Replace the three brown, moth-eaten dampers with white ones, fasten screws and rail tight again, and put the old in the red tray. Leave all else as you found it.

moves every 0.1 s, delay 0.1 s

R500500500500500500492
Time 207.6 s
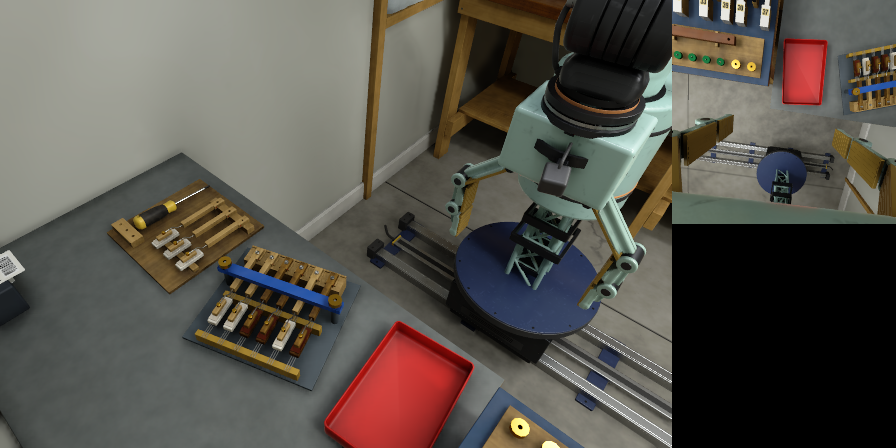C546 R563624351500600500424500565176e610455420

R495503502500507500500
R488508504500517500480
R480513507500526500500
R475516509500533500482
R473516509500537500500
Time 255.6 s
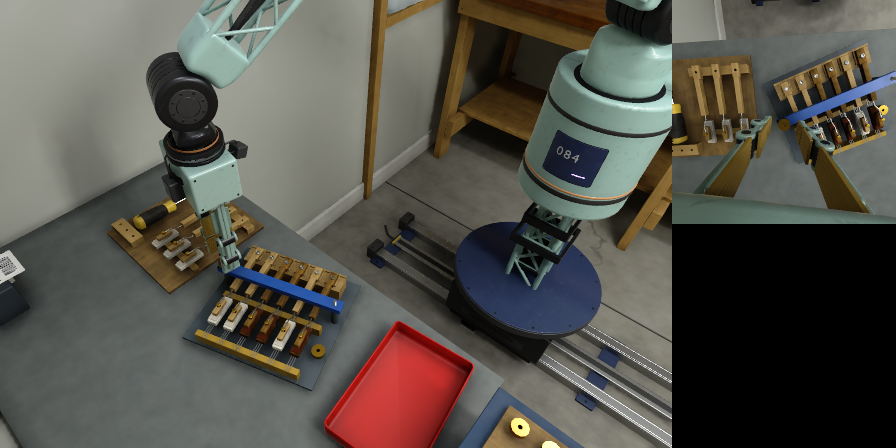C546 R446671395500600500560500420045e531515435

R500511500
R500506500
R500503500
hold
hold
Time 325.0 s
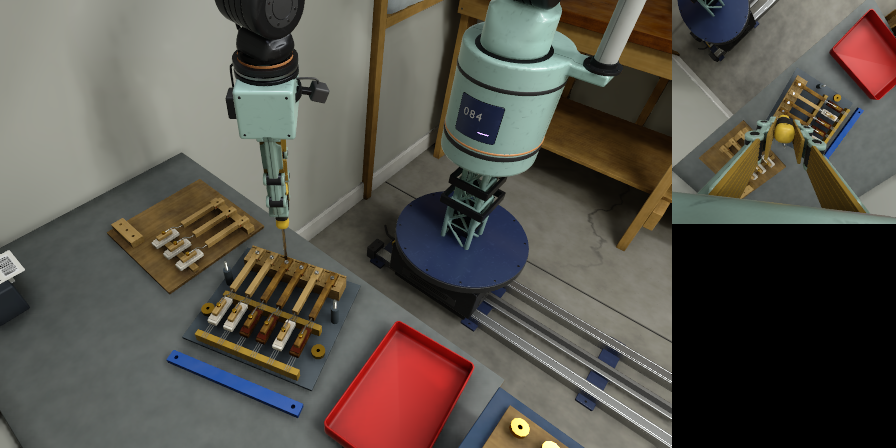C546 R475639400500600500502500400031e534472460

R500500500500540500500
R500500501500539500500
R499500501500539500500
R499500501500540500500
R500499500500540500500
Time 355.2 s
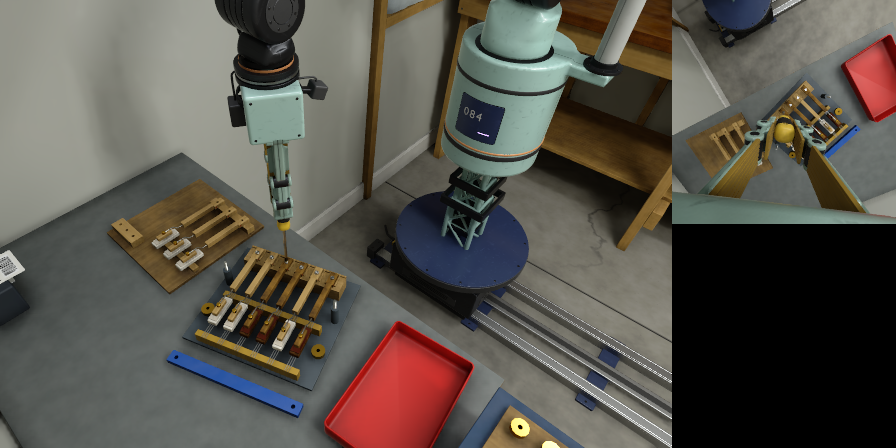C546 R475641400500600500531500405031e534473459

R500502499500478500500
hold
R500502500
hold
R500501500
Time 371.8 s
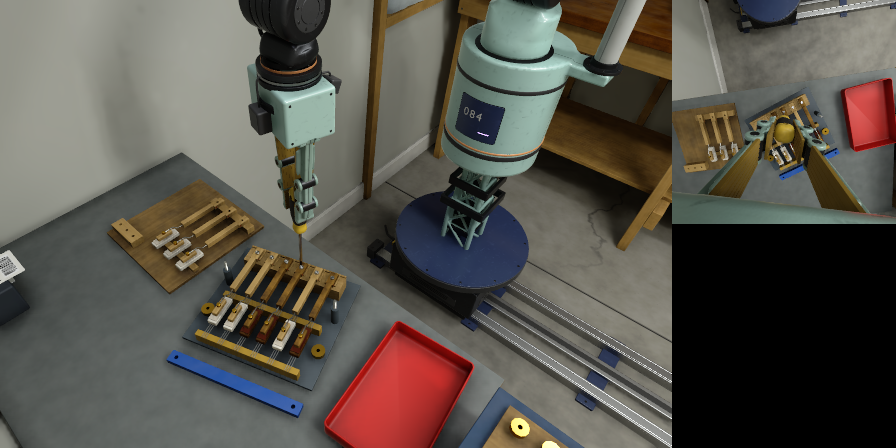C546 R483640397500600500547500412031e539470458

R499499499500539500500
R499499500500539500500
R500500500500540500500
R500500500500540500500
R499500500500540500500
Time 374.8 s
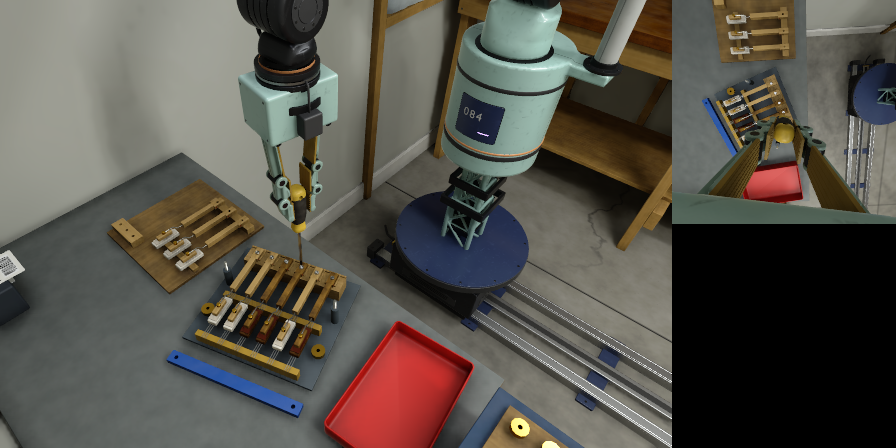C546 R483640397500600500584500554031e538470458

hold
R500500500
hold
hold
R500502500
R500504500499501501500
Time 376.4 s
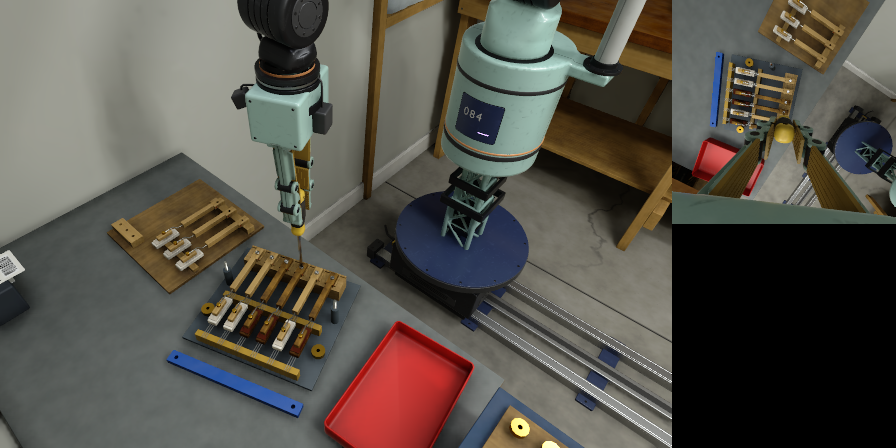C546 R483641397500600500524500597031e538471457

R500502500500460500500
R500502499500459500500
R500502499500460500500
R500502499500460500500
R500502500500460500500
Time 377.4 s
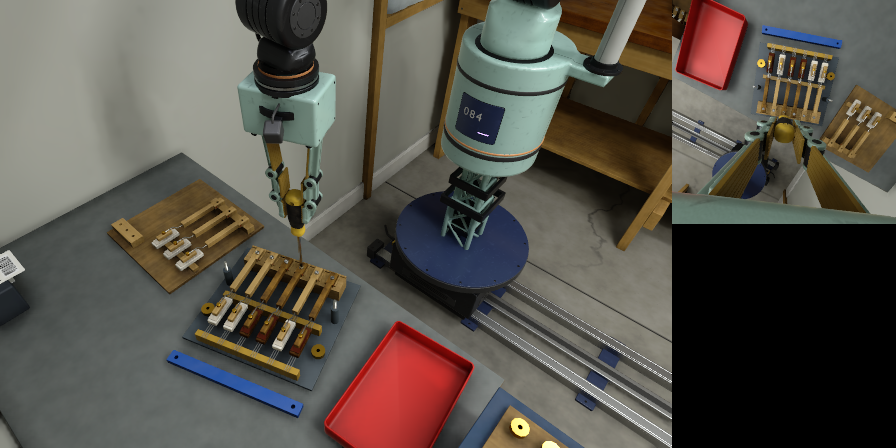C546 R483641397500600500406500534031e537471457

R501502499500459500500
R501502500500460500500
R501502500500460500500
R500502500500460500500
R500502500500460500500
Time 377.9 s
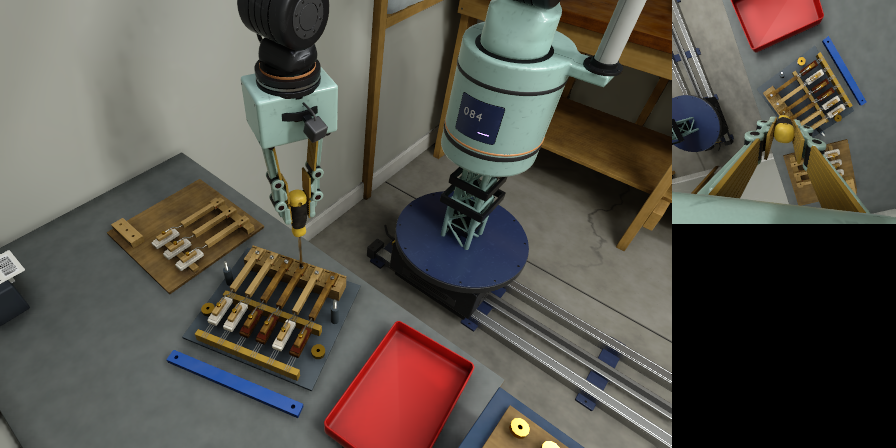C546 R483641397500600500413500451031e538471457

R501502500500460500500
R501502500500460500500
R501502500500460500500
R500502500500460500500
R500502500500460500500
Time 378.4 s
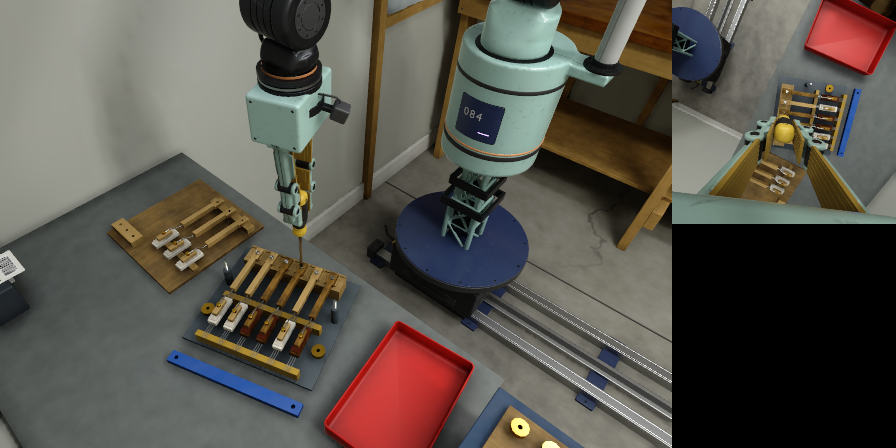C546 R483641397500600500471500404031e538471457

R500502500500459500500
R501502500500460500500
R501502501500460500500
R500502501500467500500
R500502500500484499500
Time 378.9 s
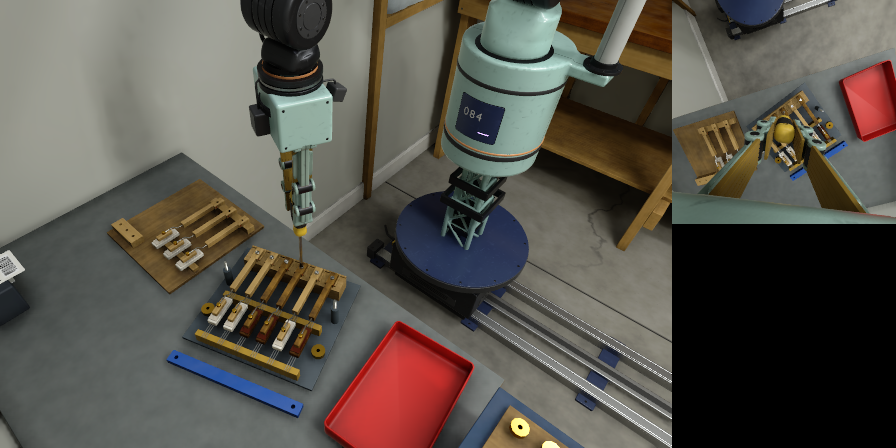C546 R483641397499600500547500411031e538471457

hold
R500502500500500500500
hold
R500502500
R500500500
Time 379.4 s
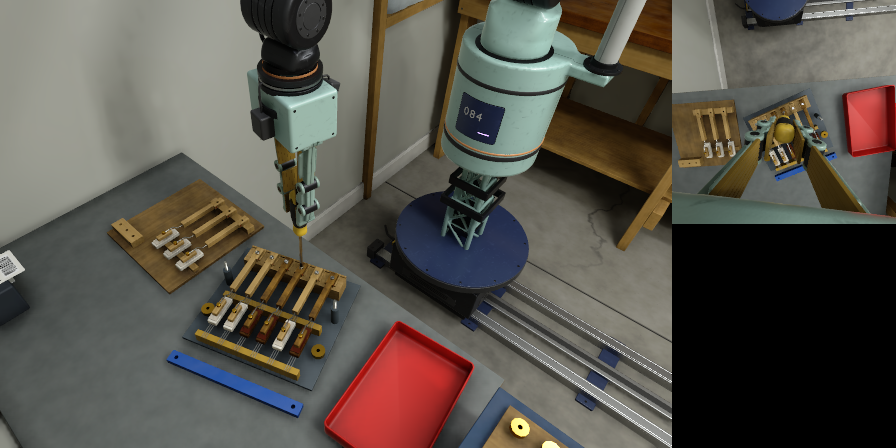C546 R483641397500600500559500419031e538471457

R500495500
R500493500500508500500
R500495500500524500500
R499499499500535500500
R499500499500539500500
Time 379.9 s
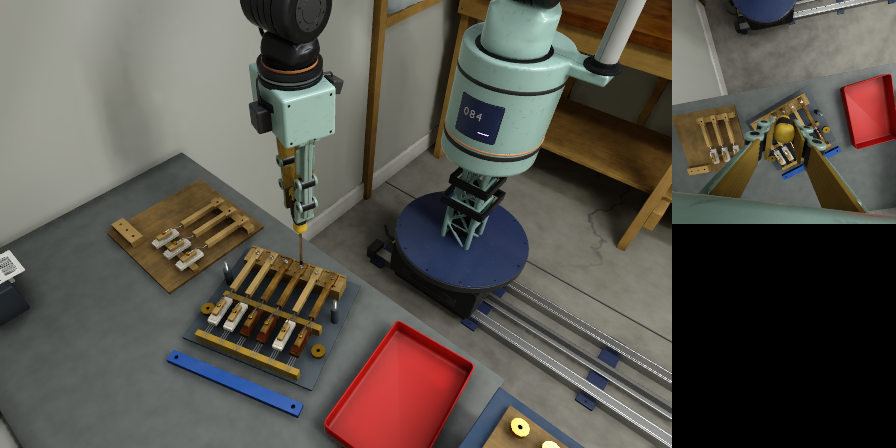C546 R483639397499600500544500410031e539470458

R500499500500540500500
R500500500500540500500
R499500500500539500500
R499500500500539500500
R500499500500540500500
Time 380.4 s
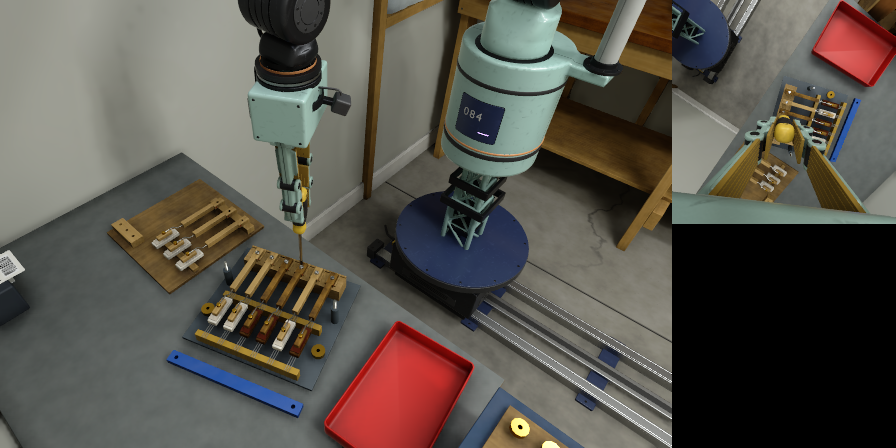C546 R483639397500600500470500405031e539470457

R500500500500540500500
R500500500500539500500
R499500500500540500500
R499499500500540500500
R500500501500539500500
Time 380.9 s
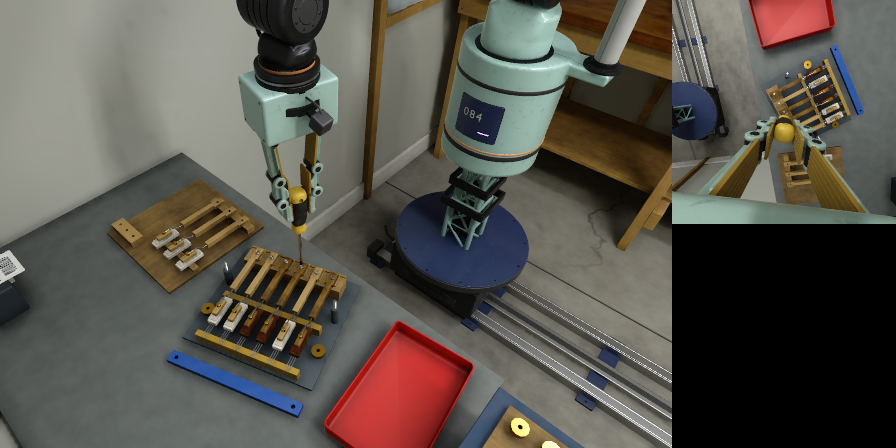C546 R483639397500600500412500453031e538471457

R500500501500539500500
R500500501500540500500
R500499500500540500500
R500500500500540500500
R500500500500540500500
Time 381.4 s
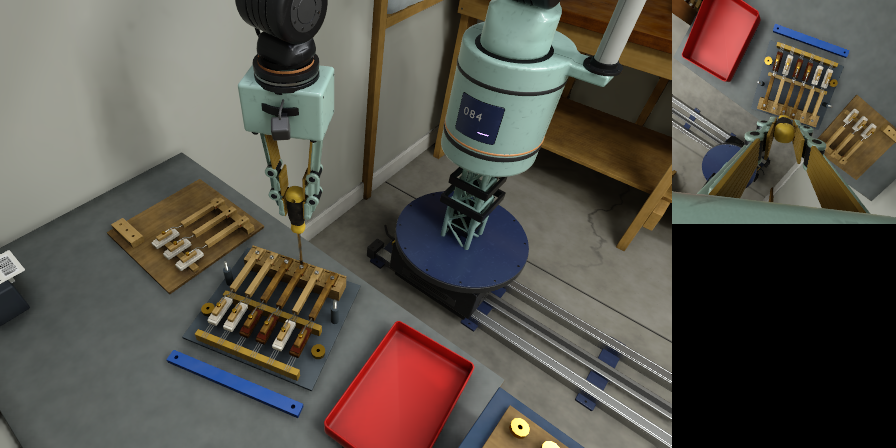C546 R483639397500600500404500528031e538470458

R500500501500540500500
R500499501500540500500
R500499501499539500500
R500500500500539500500
R500500500500540500500
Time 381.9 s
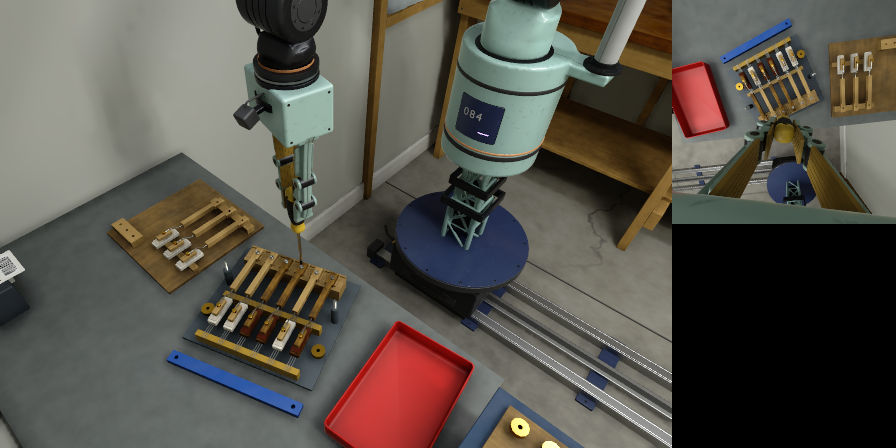C546 R483639397500600500445500583031e538470458

R500500500500540500500
R501500501500540500500
R501500500500540500500
R500500500500540500500
R500499500500540500500
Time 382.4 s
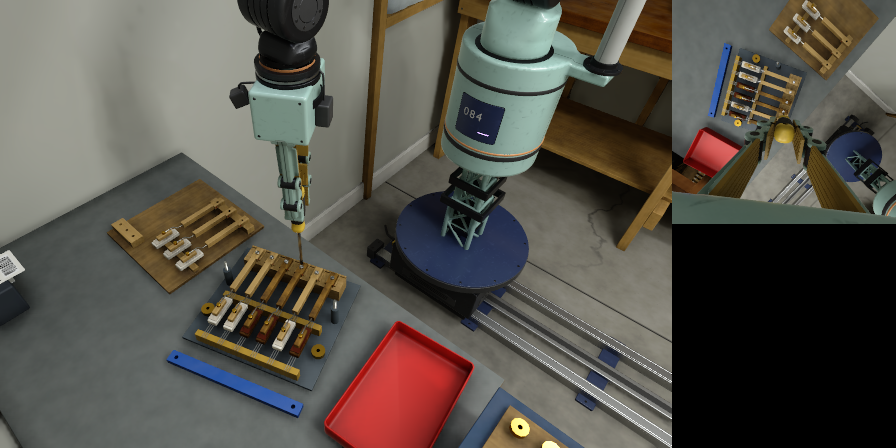C546 R483640397500600500526500597031e538470458

R500499500499540500500
R501500500500539500500
R501500500500539500500
R501500499500531500500
R500499500500514500500
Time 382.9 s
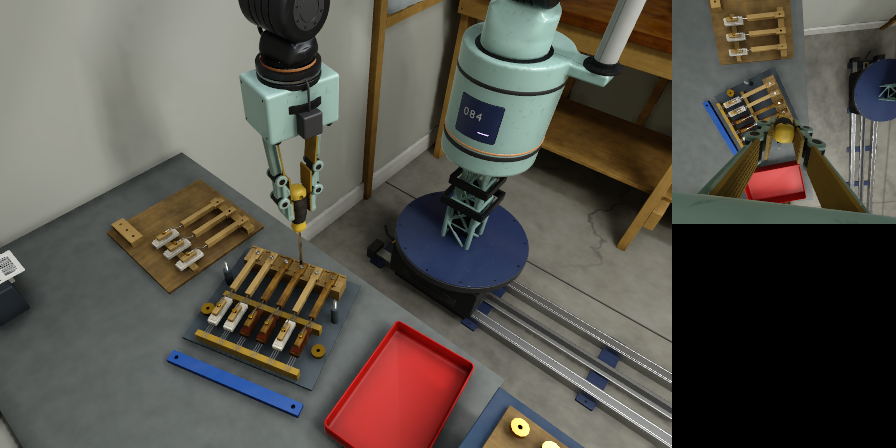C546 R483639397500600500586500551031e539470458

R500500500500503500500
hold
hold
R500501500
R500503500
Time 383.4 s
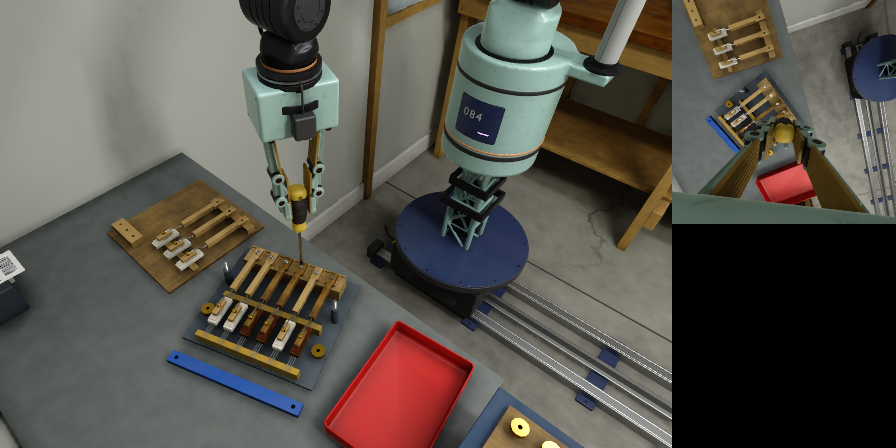C546 R483639397500600500592500540031e539470458

R500505500500501500500
R500506500500498500500
R500504500500483500500
R500503501500467500500
R500503501500461500500
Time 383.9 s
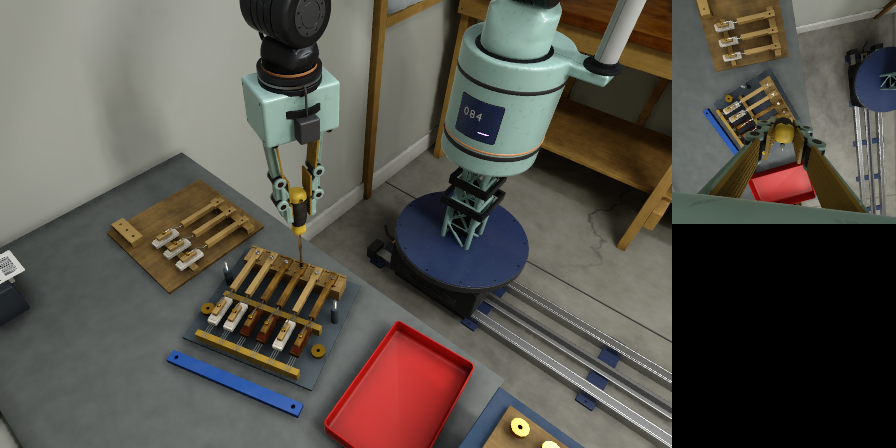C546 R483641397500600500587501549031e538471457

R500502501500460500500
R500502500501460500500
R499502500501460500500
R499502500501460500500
R499502501500459500500
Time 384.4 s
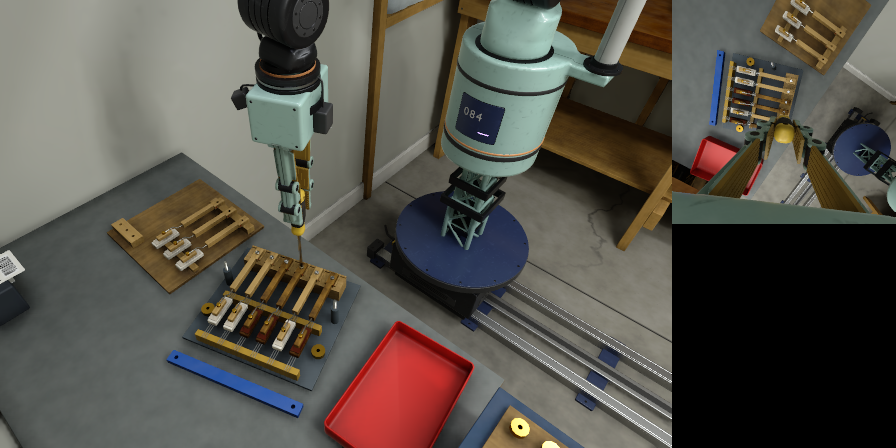C546 R483641397500600500529500596031e538471457

R500502501500459500500
R500502500501460501500
R500502499501460501500
R499502499501459501500
R499502500500460500500
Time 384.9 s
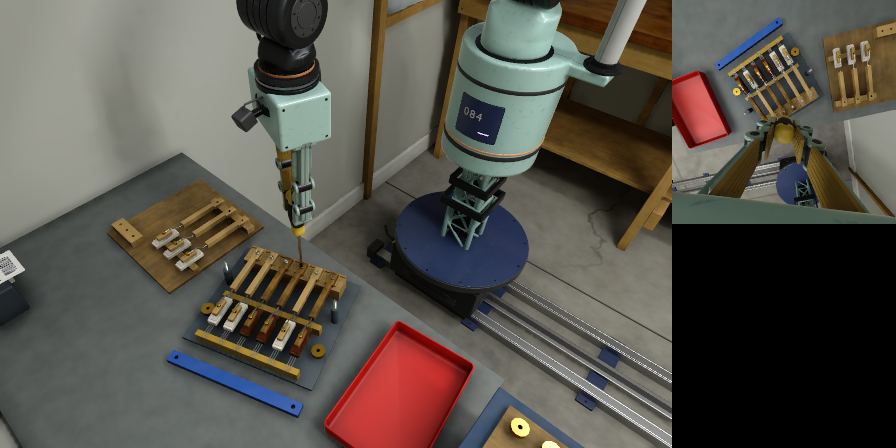C546 R483641397500600500447500585031e537471457

R499502500500460500500
R500502499500460501500
R500502499500459501500
R500502499500459501500
R500502499500460501500
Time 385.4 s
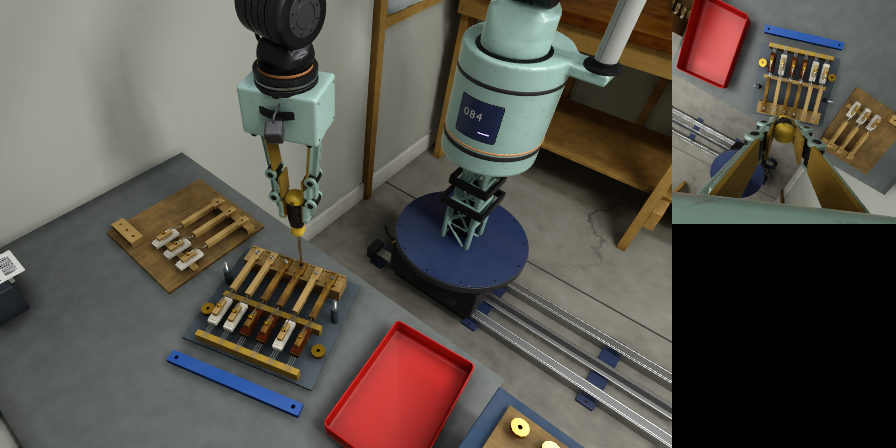C546 R483641397501600500405501531031e537471457

R500502499500460501500
R500502499500459501500
R500502500500459500500
R500502500499460500500
R501502500500460501500
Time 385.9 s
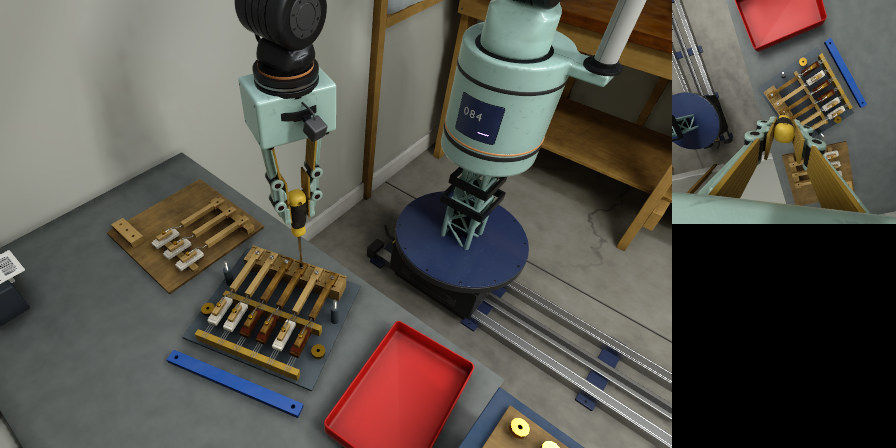C546 R483641397501600500414501449031e537472457

R501502499500460501500
R501502499500460500500
R500502500500459500500
R500502500499459500500
R501502500499460500500
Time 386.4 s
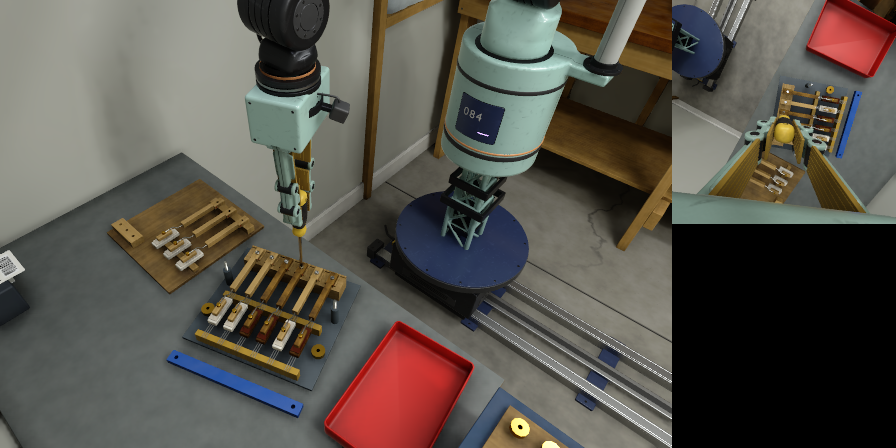C546 R483641397500600500475500403031e538471457

R500502500500460500500
R501502500500460500500
R501502500500460500500
R500502500500463500500
R500502500500478500500
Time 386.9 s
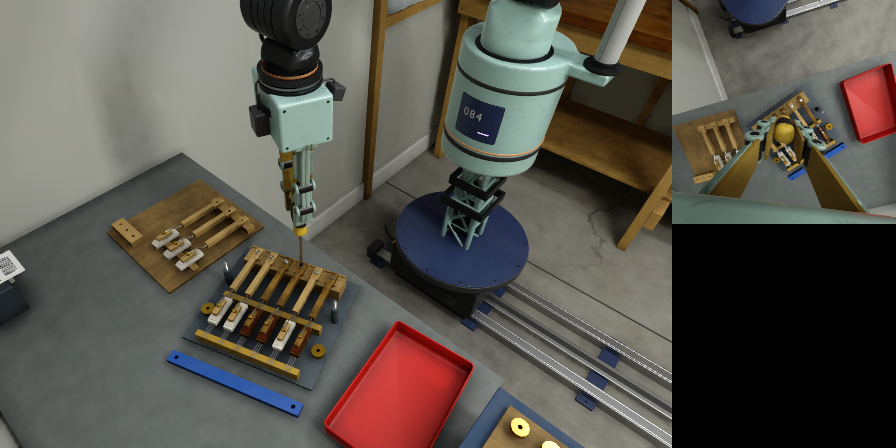C546 R483641397499600500542501409031e538471457

hold
R500502500
hold
R500501500
R500497500
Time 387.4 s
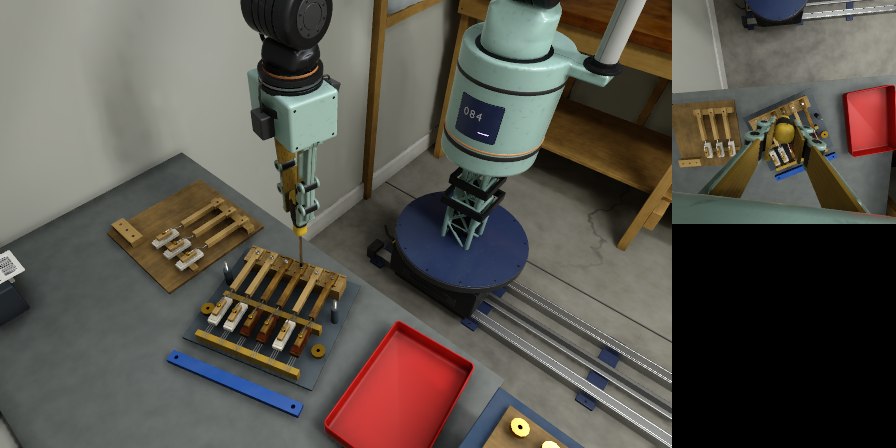C546 R483641397499600500559501419031e538471457

R500493500499504500500
R500493500499519499500
R499497500500533499500
R499501499501539500500
R499500499500540500500
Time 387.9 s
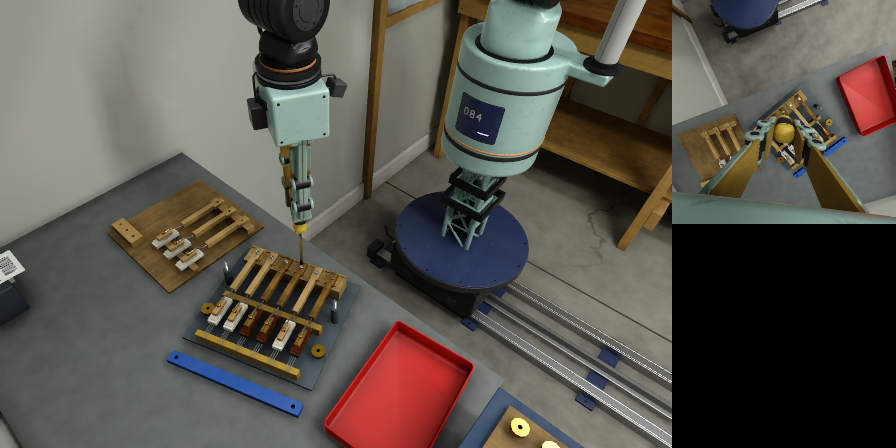C546 R483639397500600500527500404031e539470458

R500500500500539500500
R500500500500539500500
R499500499500540500500
R499499500500539500500
R499499501500539500500
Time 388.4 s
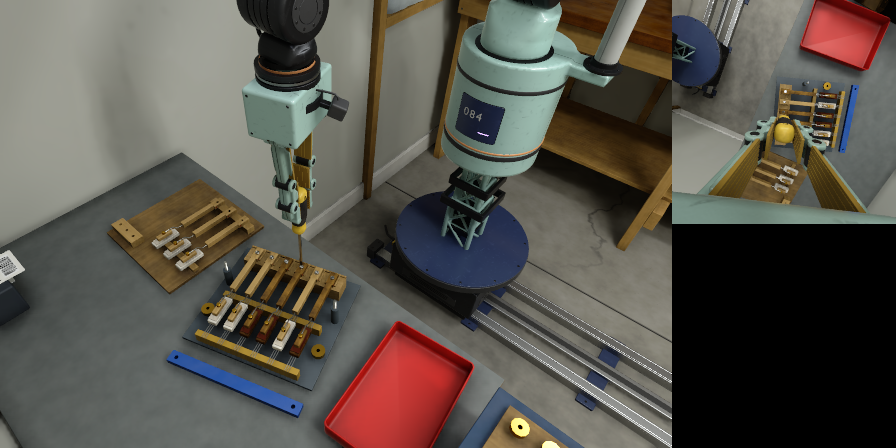C546 R483639396500600500452500412031e538470458

R500500500500540500500
R499500500500540500500
R499500500500539500500
R500500501500539500500
R500500501500540500500
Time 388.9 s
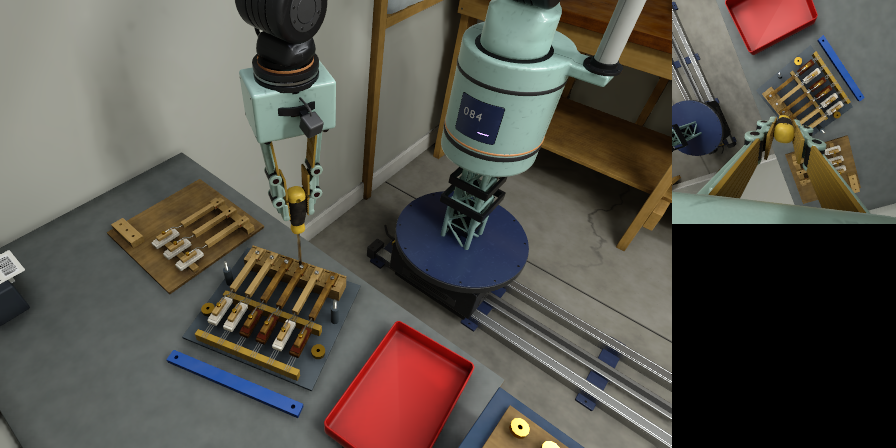C546 R482639397500600500405500470031e538470458

R500499501500540500500
R500499500500540500500
R500500500500540500500
R499500501500540500500
R500500501500539500500
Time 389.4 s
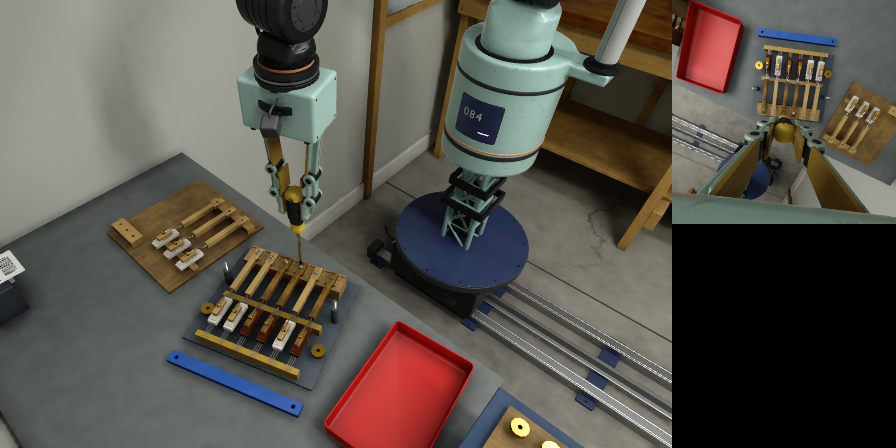C546 R482639397500600500411500546031e538470458

R500500501500540500500
R500500500500540500500
R500499500500540500500
R501499501500539500500
R501500501500539500500
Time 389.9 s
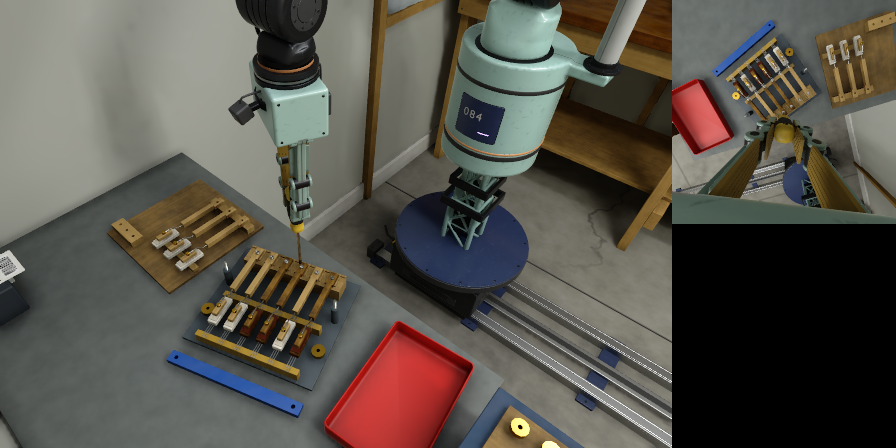C546 R482639397500600500468500595031e538470458

R501500500500540500500
R500500500500540500500
R500500500500540500500
R501500500499540500500
R501500500499540500500
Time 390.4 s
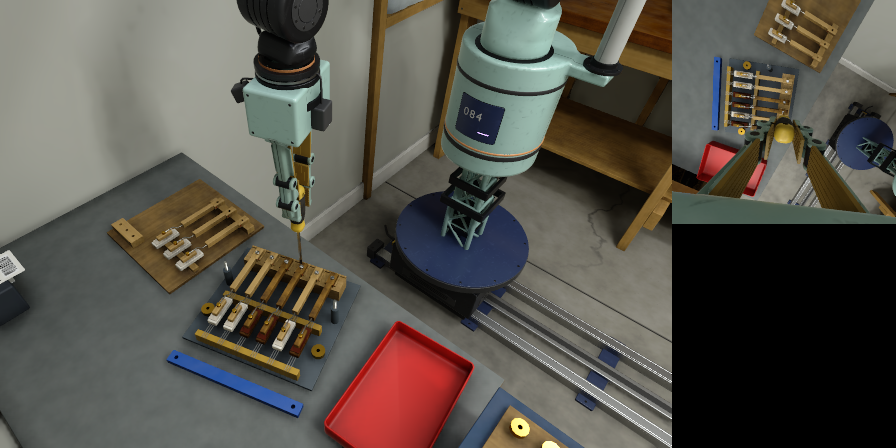C546 R483639398500600500544500590031e538470458

R501499500500540500500
R501500500500539500500
R501500500500534500500
R500500500500519500500
R500500500500506500500
